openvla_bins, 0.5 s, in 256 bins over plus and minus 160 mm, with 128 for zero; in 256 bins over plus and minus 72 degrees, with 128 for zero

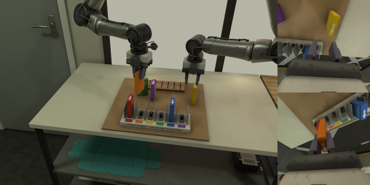R 3 -76 983, 1 84 54, 88 25 -40, 19. L 245 -55 1071, 1 84 54, 97 13 -21, 37. Base. Camera 692, -1 -84 -54

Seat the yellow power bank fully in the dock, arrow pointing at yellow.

132 191 145 128 105 113 0 149 127 156 128 130 129 99 128 128 128
